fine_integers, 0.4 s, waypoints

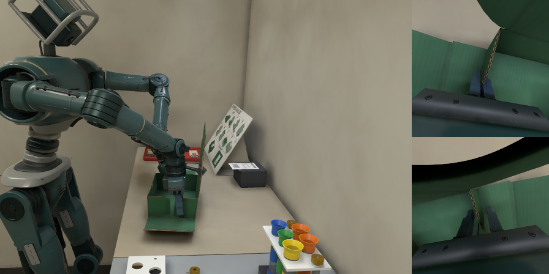R 508 -150 887, 13 0 -99, 5 -100 1, 29. L 479 79 868, 42 2 -91, 6 -100 1, 4. Base. Camera 617 -1209 1403, -3 97 -24, 100 5 5
50770,-15043,88729,31300,832,2033,2913,47907,7892,86806,-30635,-884,-6747,354,0,0,0

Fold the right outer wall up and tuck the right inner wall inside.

49869,-18973,95587,32441,842,428,1004,47758,8235,86120,-30614,-990,-6459,0,-12,2,-1
